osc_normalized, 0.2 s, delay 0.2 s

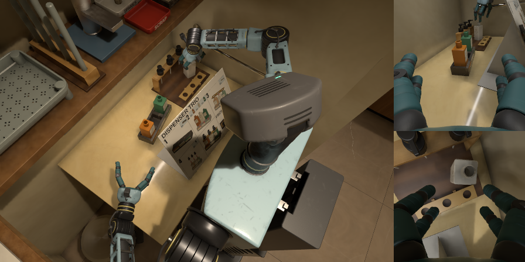R 514 -478 175, 23 -28 -93, -38 -91 18, 64, tips 19 -40 131, 19 40 131, -19 40 131, -19 -40 131. L 408 97 164, 44 -90 -7, -89 -43 -13, 112, tips 19 66 131, 19 -66 131, -19 -66 131, -19 66 131. Base. Camera 85 240 1099, 20 -40 -90, -85 -52 4

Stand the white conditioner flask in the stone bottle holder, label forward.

[0.000, 0.000, 0.000, 0.003, 0.001, -0.004, -0.16, 0.000, 0.000, 0.000, 0.000, 0.000, 0.000, 0.000, 0.000, 0.000, 0.000, 0.000, 0.000, 0.000, 0.000, 0.000, 0.000, 0.000, 0.000, -1.00, 0.000, 0.000, 0.000, 0.000, 0.000, 0.000, 0.000, 0.000, 0.000, 0.000, 0.000, 0.000, 0.000, 0.000, 0.000]
